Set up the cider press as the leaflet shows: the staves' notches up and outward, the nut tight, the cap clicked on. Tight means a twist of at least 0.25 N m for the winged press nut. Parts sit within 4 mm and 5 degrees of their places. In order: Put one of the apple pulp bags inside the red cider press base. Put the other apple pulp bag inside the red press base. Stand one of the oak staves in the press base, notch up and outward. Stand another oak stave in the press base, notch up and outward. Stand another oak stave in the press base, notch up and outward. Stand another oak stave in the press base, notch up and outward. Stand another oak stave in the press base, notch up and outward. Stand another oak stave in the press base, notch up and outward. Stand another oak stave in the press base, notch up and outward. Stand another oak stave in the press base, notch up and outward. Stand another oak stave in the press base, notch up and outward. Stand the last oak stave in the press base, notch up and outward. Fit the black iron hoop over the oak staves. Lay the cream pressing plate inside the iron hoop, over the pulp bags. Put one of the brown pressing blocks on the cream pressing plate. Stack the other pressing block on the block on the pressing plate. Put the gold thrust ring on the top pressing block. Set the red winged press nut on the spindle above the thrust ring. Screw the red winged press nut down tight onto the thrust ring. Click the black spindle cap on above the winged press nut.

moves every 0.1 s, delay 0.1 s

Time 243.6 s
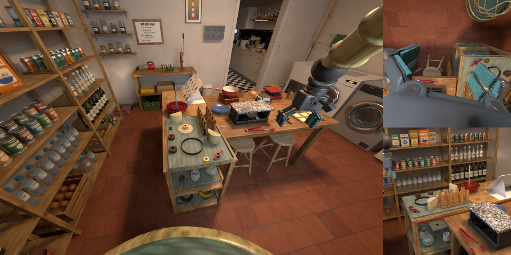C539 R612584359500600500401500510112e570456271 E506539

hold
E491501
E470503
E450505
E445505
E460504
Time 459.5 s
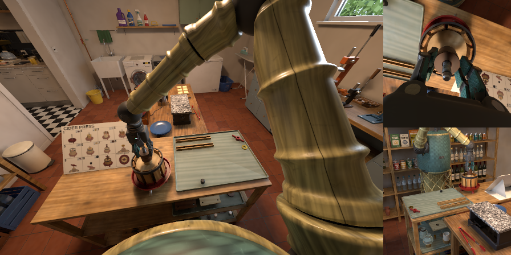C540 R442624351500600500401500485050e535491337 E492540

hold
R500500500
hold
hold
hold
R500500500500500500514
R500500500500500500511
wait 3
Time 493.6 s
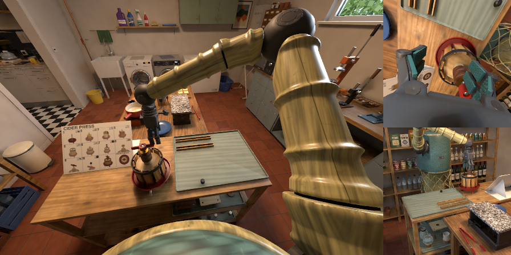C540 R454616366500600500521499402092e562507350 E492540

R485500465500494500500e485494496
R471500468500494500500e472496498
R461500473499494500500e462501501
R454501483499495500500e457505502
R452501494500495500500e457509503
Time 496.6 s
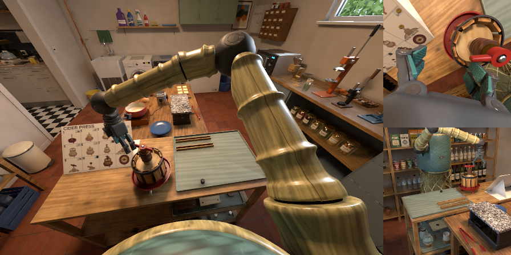C540 R419617360501600499577499437092e532520356 E492540

R526500535501494500500e526507508
R533500526501494500500e532504506
R536500516500494500500e535501504
R535500502500494500500e534497501
R532500489500494500500e531493498
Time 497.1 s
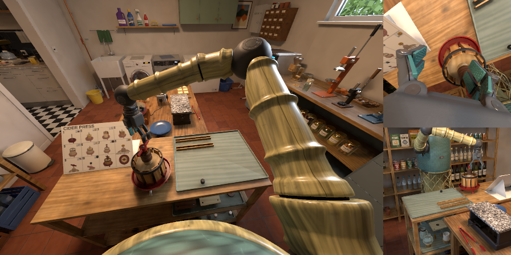C540 R436618372501600500584499446092e549522358 E492540

R525500475500494500500e523493497
R516500465500495499500e514492496
R503500458500495499500e499490495
R491500454500494500500e489492496
R479500455500494500500e476494497
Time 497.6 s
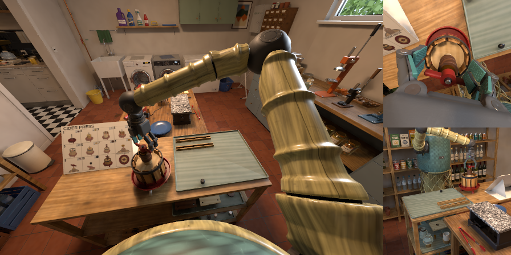C540 R442618353500600501589500455092e554517356 E492540

R471501461499494499500e467497497
R465501473499494499500e463501498
R462501484499494500500e464505499
R465500500500495501500e469509500
R469500513500495501500
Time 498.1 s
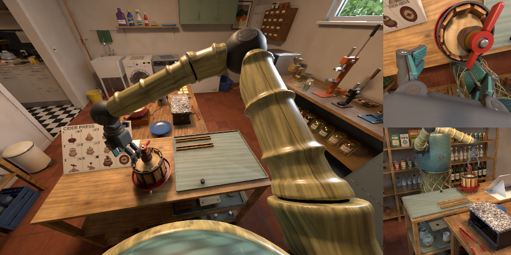C540 R424618341501600500594499465092e535518355 E492540

R477500527500494501500
R486501536500494500500e494515506
R498501541500494500500e504515508
R509500542500494501500e514512508
R520500538501494501500e523508508
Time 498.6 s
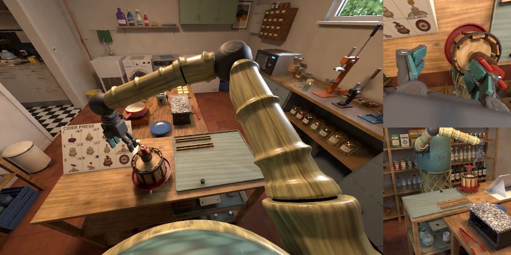C540 R419618360501600499597499476092e534525358 E492540

R527500529501494500500e528505506
R532500516501495500500e532501504
R534501502500495500500
R532500487500494500500
R528500474500494500500e526492498
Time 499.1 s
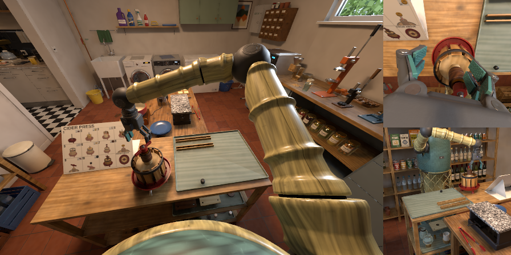C540 R435618365501600500599499487092e550525360 E492540

R517500462500494500500e514492497
R507500458500493499500e503493497
R505500471500488499500
R506499489500483500500
R506497500499481500500
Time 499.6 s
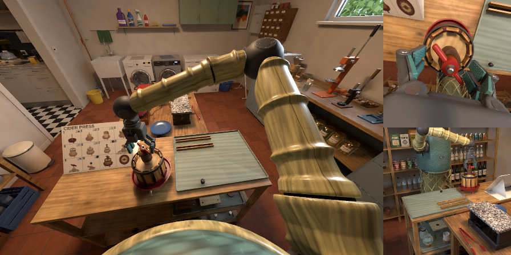C540 R442618350500600501600499507092e556523359 E492540

R503496501499482499500e505507503
R499497500500487499500
R499499499500492500500
R500500500500495500500
R500500500500497500500
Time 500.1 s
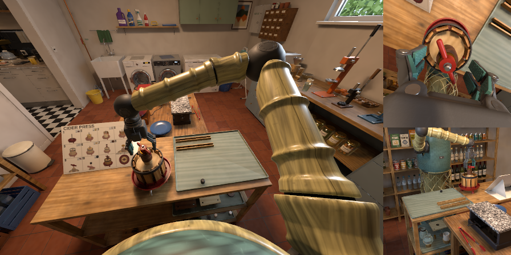C540 R442617351501600501596499529092e557525360 E492540

hold
hold
hold
hold
R501500500500496500500
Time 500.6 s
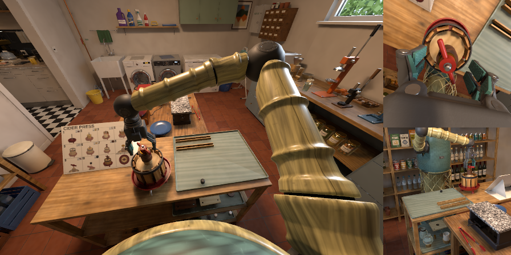C540 R442617350501600501595499530092e556525360 E492540

R500499500500490500500
R500498500500482500500e503507503
R500497500500476500500
R500498500499473500500e505512505
R500498499499474500500
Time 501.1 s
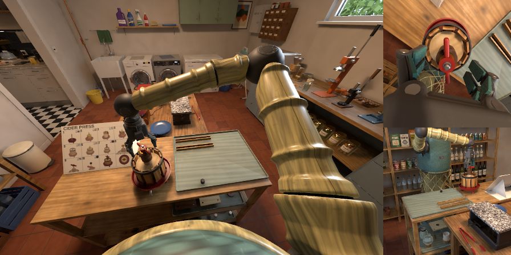C540 R442616351500600500578500562092e558529361 E492540

R500499500500481500500
R500498500500488500460
R499499499500494500460
R500500500500498500460
R500500500500500500460
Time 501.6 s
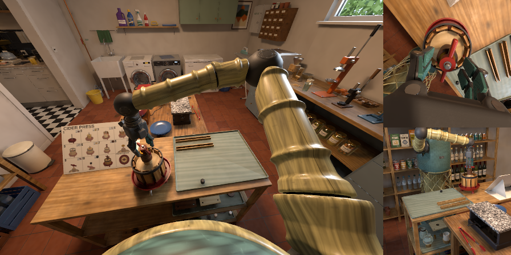C540 R442616350500600500563500578048e559530362 E492540

R500500500500501500460
R500500500500500500465
R500500499500500500500e501503501
hold
hold
